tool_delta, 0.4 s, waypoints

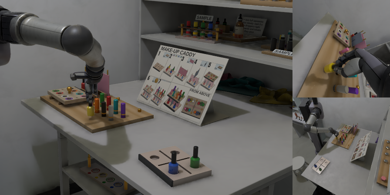R -219 467 1460, 0 100 0, -26 0 97, 8, tips 13 27 104, 20 48 106, 5 48 105, -8 34 52. Base. Camera 1327, 1 30 96, 100 -2 0

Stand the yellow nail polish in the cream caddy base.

R464440476500500536492t500509497i499495498m500495498r500500497 B500500500
